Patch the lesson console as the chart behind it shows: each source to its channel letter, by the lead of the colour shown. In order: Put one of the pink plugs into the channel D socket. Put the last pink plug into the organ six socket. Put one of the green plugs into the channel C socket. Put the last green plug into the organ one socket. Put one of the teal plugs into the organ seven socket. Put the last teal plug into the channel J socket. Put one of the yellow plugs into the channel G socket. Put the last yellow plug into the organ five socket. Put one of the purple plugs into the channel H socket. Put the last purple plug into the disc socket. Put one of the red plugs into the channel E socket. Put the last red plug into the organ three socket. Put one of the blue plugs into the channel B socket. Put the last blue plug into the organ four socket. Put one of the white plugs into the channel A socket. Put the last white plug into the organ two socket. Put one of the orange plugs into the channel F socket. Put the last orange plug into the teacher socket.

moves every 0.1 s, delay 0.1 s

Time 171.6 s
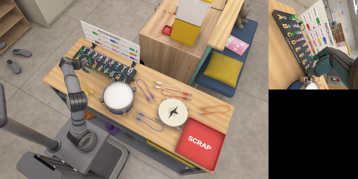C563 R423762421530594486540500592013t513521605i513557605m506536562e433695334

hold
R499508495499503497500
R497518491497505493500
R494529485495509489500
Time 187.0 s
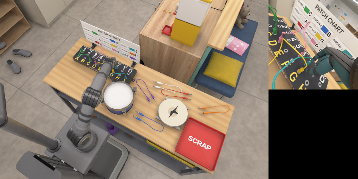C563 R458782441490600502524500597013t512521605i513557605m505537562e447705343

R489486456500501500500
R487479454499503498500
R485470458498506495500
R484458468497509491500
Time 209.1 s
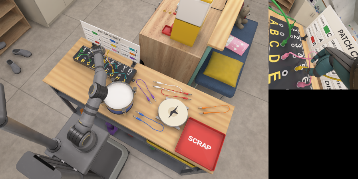C563 R439782465510600501490500599013t513521604i513557605m506536563e449727361

R503494478
R505490464
R506487455e516463462
R509480452500503499500e511461458
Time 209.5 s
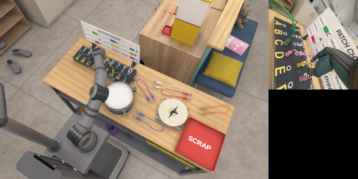C563 R440780458510599502490500599013t513521604i513557605m506536563e452722356

R512473454500505497500
R516462462499509495500
R521453469499513494500
R527448475499516492500
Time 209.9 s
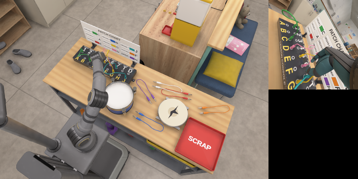C563 R444770444513599501496499600013t513521604i513557605m506536563e454709343

R532449478499518492500
R539458477498518491500
R546469475498519491500
R554481471498519490500
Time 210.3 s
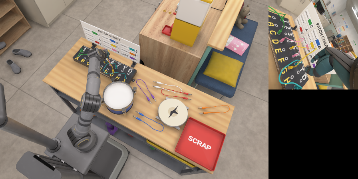C563 R455755437522597497515500599013t513521604i513557605m506536563e448700335

R559491469497519490500e494492485
R562497467497519491500e498495487
R563499467496519491500e501497490
R564500466496519491500e502498493
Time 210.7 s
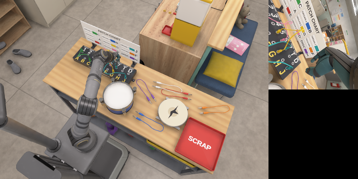C563 R474752426530595488536500593013t513521604i513557605m506536563e445697329

R563500466495519491500
R564501466495519492500
R564500467495519492500
R564501467494519492500
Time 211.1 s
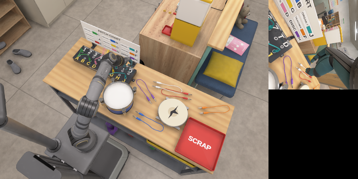C563 R495752415535591477555500584013t513521604i513557605m506536563e446697328

R563502467494519492500
R559508469493519492500
R554517472493519493500
R545531478492518493500e523521517
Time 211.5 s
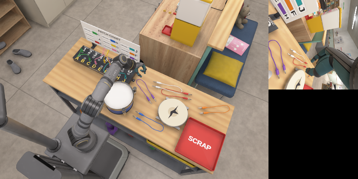C563 R515753404536585463571500570013t513521604i513557605m506536563e450699329

R536544483492518494500
R528556487492518494500
R523563490492519494500
R520567491492518495500
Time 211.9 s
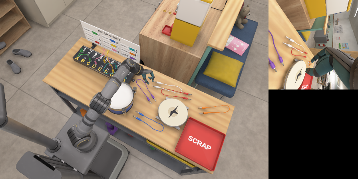C563 R526767398532579448584501554013t513521604i513557605m506536563e458707336

R518568492492518495500
R516565493493515496500
R512559494494512497500
R508548496496508498500e510540517
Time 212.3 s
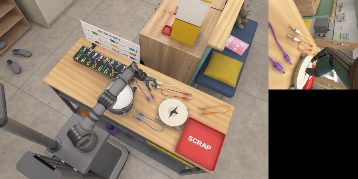C563 R532788395525573436593500536013t513521604i513557605m506536563e463722347

R505536497498505499500
R503522498
hold
hold
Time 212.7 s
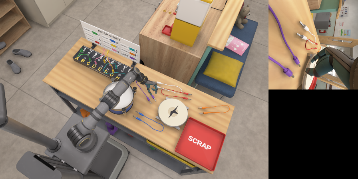C563 R534800394521571433595500531013t513521604i513557605m506536563e466733352

hold
R500500500
hold
R500505499
R500515498500499500500
R500524498500498500500
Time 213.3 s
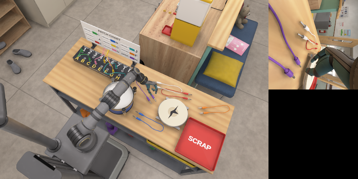C563 R534800394522571433595500531013t513521604i513557605m506536563e466733352

R501529498
R501527499500498500500
R500523499
R500516500
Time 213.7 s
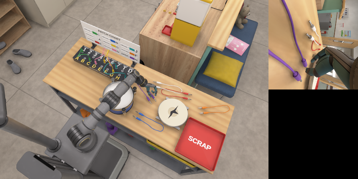C563 R534809394523571433595500532013t513521604i513557605m506536563e467737353

hold
R500504500
hold
hold
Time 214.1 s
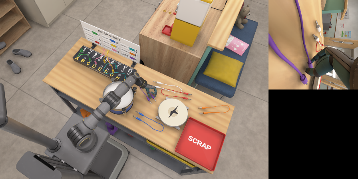C563 R534813394523571433594500533013t513521604i513557605m506536563e467739354

Rt500504500i500495500
hold
Rt500504500i500494500
Rt500504500i501493500
Rt500504500i501493499
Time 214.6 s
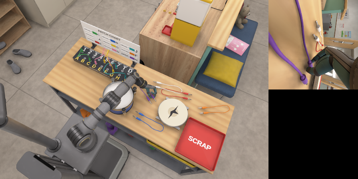C563 R534813394523571433594500533007t512525604i513554606m506536563e467739354

Rt500504500i501492499
Rt501500500i501494499
Rt501510497i502487496m500500498
Rt502519492i504478490m500500497
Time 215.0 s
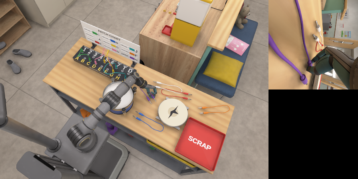C563 R534813394523571433594500533004t513526605i513551606m506536563e467739354

Rt503526488i506473486
Rm500500497
Rt503525489m500500497
Ri506473486
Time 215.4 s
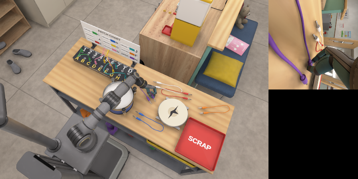C563 R534813394523571433594500533001t513529604i513549606m506537559e467739354

Rm500500497
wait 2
R500494499m500500498
R500485499
R500474499499499500500t502522491i505476489m500500498
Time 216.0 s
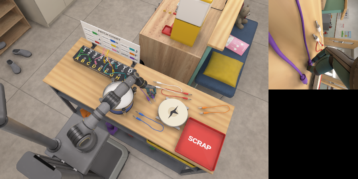C563 R534812394523571433594500533002t513529604i513549606m506537555e467739354

R499465498498497499500t501515495i503484494m500500498
R498457496497494499500t500511496i502487495m500501498
R498450494496492498500e494462484
R497443492495490498500t501512496e492458480
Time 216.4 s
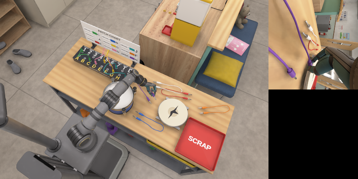C563 R534801393527569433593500537003t513528604i513549606m506537553e466732352

R496439491493488497500e488457477
R495435491493486496500e484456475
R495434490492486496500
R496433491493485496500
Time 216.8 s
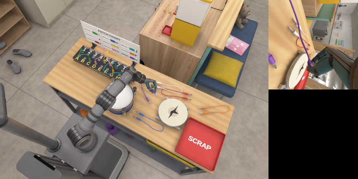C563 R533781390538563433587500549003t513527604i513549606m506538553e462718345

R497433491493485496500
R498433491493485495500
R499433492494486495500
R499434493494486495500
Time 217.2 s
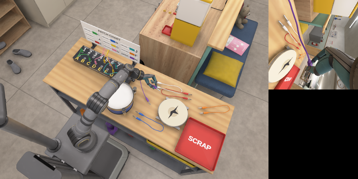C563 R532759387553556436577500563003t513527604i513549606m506538553e455705336

R500434495495487495500
R500435496496488494500
R501435497497489494500
R501436499498490493500
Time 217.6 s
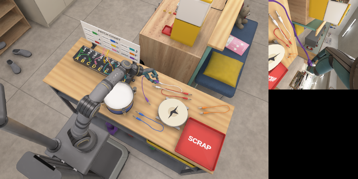C563 R532738386565549442567499574003t513527604i513549606m506538553e446697328

R501437500499491493500
R501438501500492493500
R501438502500493493500
R501438502501493493500
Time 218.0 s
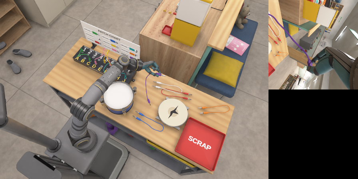C563 R533717386574543448559495581003t513527604i513549606m506538553e441694324

R502438502501493493500
R502439502501493493500t502516495i503485494
R502439502501493493500t502518494i503482493
R499441502501494494500t502521492i504480491
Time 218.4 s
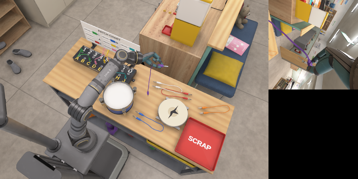C563 R533697387581538455552490585003t513528604i514549606m506538553e439693322

R496444501501494494500t502523490i503477489
R488451500500495496500t503524489i504474487
R480458499500496499500t503525488i505474486
R468468498499498502500
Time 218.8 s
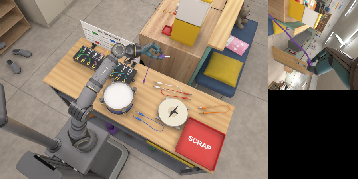C563 R531680388585534460546487588002t513529604i514549606m506538553e439693323

R458476498499500505500t503525489
R448486496498501507500
R441492495497502510500t502519493i503480492
R436497495497503511500t503521492i504479491
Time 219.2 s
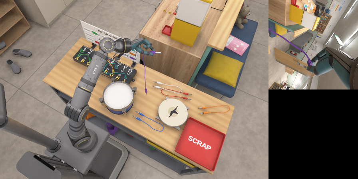C563 R518672387584538460546491588002t513529604i514548606m506538553e435692322

R434498495498503511500t503523490i504476489
R434499494499503509500t503525488i505473486
R433499494500503508500
R433499494501503508500
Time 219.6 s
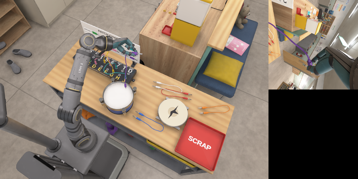C563 R496672385578546457549498587002t513529604i514549606m506538553e428691319

R433500495502502507500i505473486
R435500497502501506500
R436500500502499505500
R437499506502496503500
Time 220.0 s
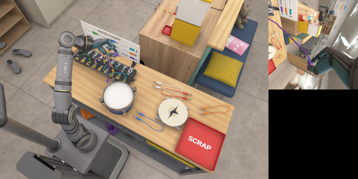C563 R474672383574552457551500586002t513529604i513549606m506538553e423690317

R438499512502493502500
R440500519502489501500
R442501524502486500500t502518493i504479491
R446505529502485500500t502515495i503482493
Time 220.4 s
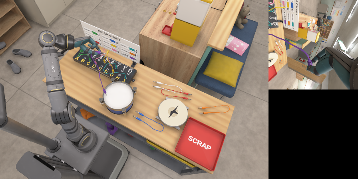C563 R454672388576554464543498590002t513529604i513549606m506538553e421690318

R448509531502485500500t501511497i502487495e505503519
R451517532502487502500e506504521
R454523530502489504500e504505522
R456531528502492507500t502516495i503485494e502506522
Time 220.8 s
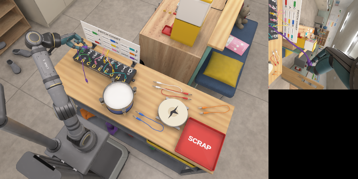C563 R436675398581555478528497596003t513527604i513549606m506538553e422691323

R458537526502495509500t502514495i503486495e500507522
R459543524501497510500t502517494i503484494e499508523
R461546523501498511500t502519493i503481492
R463547522501499512500t502521491i502478489
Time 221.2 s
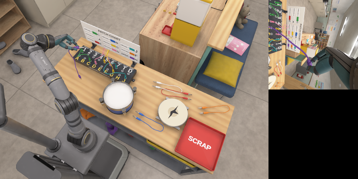C563 R422688407576562484523497597003t514528604i515549606m506538553e422693331

R467547520501499513500t503523490i505476488
R474547518501499515500t503526488i506474486
R482547515502499517500i505474487
R495544513503499519500
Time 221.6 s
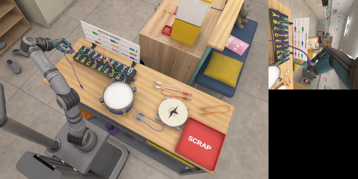C563 R411703413567573486522499598002t514529604i513548606m506538553e422696337

R507541511504499521500e520494483
R522537509504498523500e522490472
R535534509505498525500e519489463
R547530509505498525500e514489460
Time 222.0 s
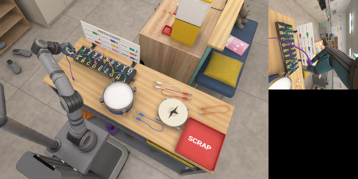C563 R413717417549587490520500598002t514529604i513549606m506538553e427694333

R555527511505499526500e515493466
R562525513505499526500e524499477
R565523514505499526500e538506487
R565525514506499525500t502522490i505476488e550513494
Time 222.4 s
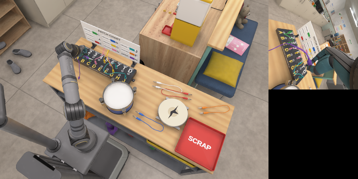C563 R428727421523597495518501598002t514529604i513549606m506538553e433692322

R563528514505498525500t500514495i503483494e557519499
R558533514505498525500t500511496i502487495e559526502
R553539515505498526500
R548545515504498526500
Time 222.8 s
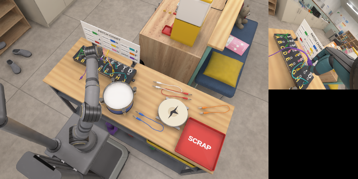C563 R447736426495600500516500599003t513528604i513549606m506538553e450697321

R544550515504498525500
R540552514504498525500
R535553514504498525500
R531552512504498525500
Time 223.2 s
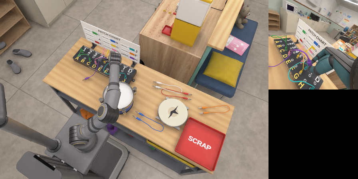C563 R460752431466594504513500599003t513528604i513549606m506538553e467710324

R528552510503497525500
R523550508503497525500
R519548506503497525500
R514546504502498523500e515558510
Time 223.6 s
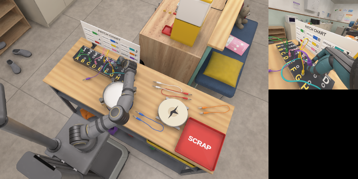C563 R468768434441581506510500600003t513528604i513549606m506538553e479729328

R510542502502498520500
R505530501501499513500
hold
R501505500
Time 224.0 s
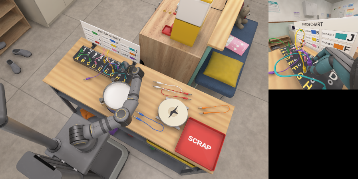C563 R471780435426567506508500600003t513528604i513549606m506538553e483746331

hold
hold
R500500500
R501505500500500502500
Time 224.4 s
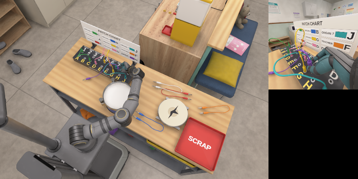C563 R471781435425566506508500600003t513528604i513549606m506538553e483747331

R502515500501499505500
R502522500501499507500
R502525500
R501520500500499504500
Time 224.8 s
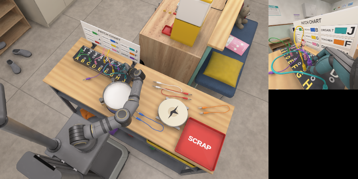C563 R471786435422562506507500600003t513528604i513549606m506538553e483751332

hold
R500505500500500501500
hold
hold
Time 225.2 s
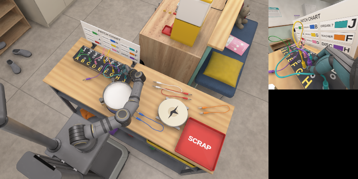C563 R471790435420560505507500600003t513528604i513549606m506538553e483754333

R501500500
hold
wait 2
R500503499
R501506499
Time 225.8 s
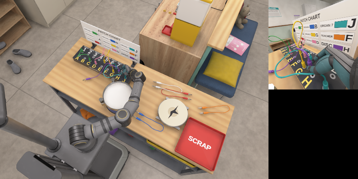C563 R471790435420560506507500600003t513528604i513549606m506538553e483754333

R501509499
R501509500
R501508500
R501507500
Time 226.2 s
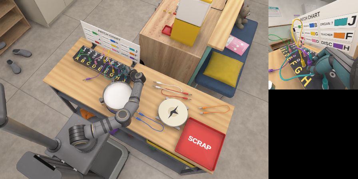C563 R472792435420560506507500600003t513528604i513549606m506538553e483755333

hold
hold
hold
hold
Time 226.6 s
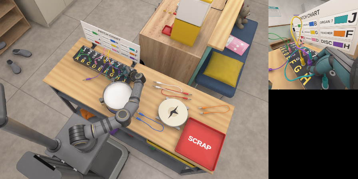C563 R472794435420560506507500600003t513528604i513549606m506538553e483756333

R499501500500500498500
R498503501500500496500
R498506501
R499509500
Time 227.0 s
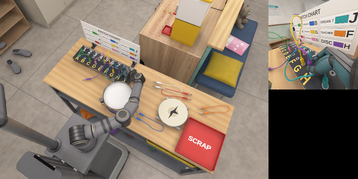C563 R471794435422562506507500600003t513528604i513549606m506538553e483756333

R500510500
R500508500t501513496i503485494
R500507500t500516495i503482493
Rt500517494i503481492
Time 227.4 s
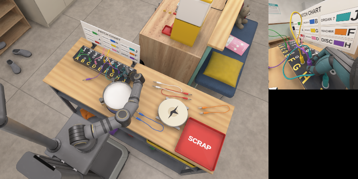C563 R471797435423563506507499600003t515528604i514549606m506538553e483756333

Rt499512496i502487495m500500502
Rt499503499i500498498m500499503
Rt497497500i497505499m500498507
Rt497496500i498506499m500499507
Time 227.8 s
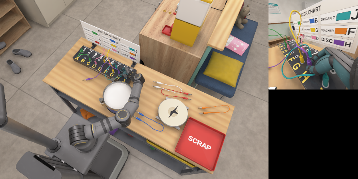C563 R471797435423564506507500600003t515528604i514550605m506537555e483757333

Rt497496500i498506500m499500506
R501499500500500499500t498496500i499503500
R500493500499500492500t498497500
R499486500499500484500i500499500m500500501
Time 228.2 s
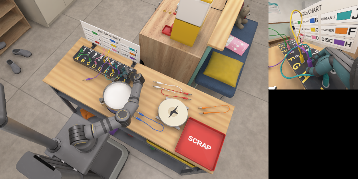C563 R471797435424564506507500600011t513523604i513556605m505536562e483757333

R498480500498500478500t498500500
R497478499498500476500e498460494
R497482500498500476500t500502500e495462496
R497489500499499477500t501502500e493465498
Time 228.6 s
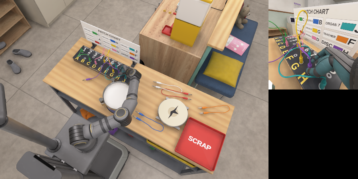C563 R471792435440580504507500600011t511522604i513555605m505536562e483746332

R497495500499499478500e491466500
R497497500499500478500e489466501
R496498500498500478500
R496499500498500478500t500502500i500498500
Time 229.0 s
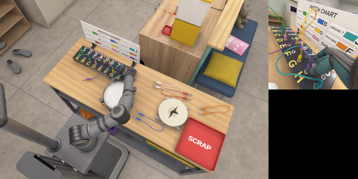C563 R471791435462593503507500600009t512524604i513555605m505536562e480735331

R496499500498500478500t500504500i500496500
R497499500499500479500t500504500
R498498500499500485500t500504500i500496500
hold
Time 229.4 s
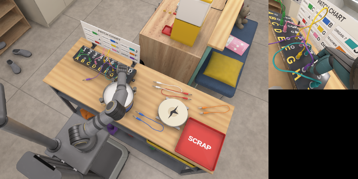C563 R470791435486599501507500600004t512527604i513552605m505536562e474724333

Rt501506498i501494498m500500499
R501501500t500501500i500498500m500501500
R500505500t501505498i501495498m500500499
R500510500t501514495i502486495m500500498
